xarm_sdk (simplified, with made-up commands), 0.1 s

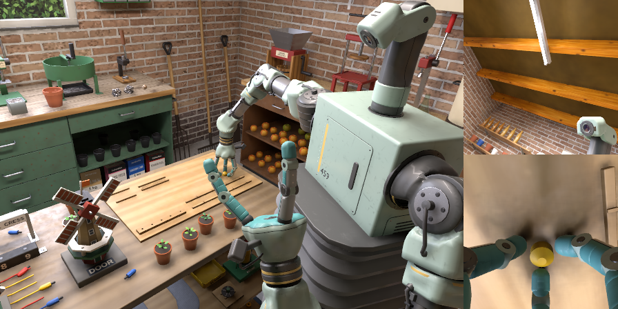R 145 -709 25, 0 0 -100, 34 94 0, 30, tips 0 -23 147, 20 12 147, -20 12 147. L 340 115 573, 5 -56 82, -6 82 57, 142, tips 0 82 147, 71 -41 147, -71 -41 147. Base. Camera 521 515 813, -28 -83 -48, -96 29 5
right.set_servo_cartesian([144.7, -709.5, 25.2, 179.8, 0.0, 160.3])
right.set_gripper_position(182)
right.move_thumb(0.0, -23.2, 146.6)
right.move_index(20.1, 11.7, 146.9)
right.move_middle(-20.1, 11.6, 146.5)
left.set_servo_cartesian([339.9, 115.3, 573.1, 34.4, 0.2, 4.5])
left.set_gripper_position(850)
left.move_thumb(0.0, 82.0, 146.6)
left.move_index(71.1, -41.1, 146.5)
left.move_middle(-71.1, -41.0, 146.5)
base.move(0.0, 0.0, 0.0)

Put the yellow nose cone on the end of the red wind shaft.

right.set_servo_cartesian([144.7, -709.2, 24.8, 179.9, 0.0, 160.3])
right.set_gripper_position(172)
right.move_thumb(0.0, -21.3, 146.7)
right.move_index(18.2, 10.8, 146.9)
right.move_middle(-18.6, 10.7, 146.5)
left.set_servo_cartesian([339.8, 115.3, 573.2, 34.4, 0.2, 4.5])
base.move(-0.1, 0.0, 0.0)
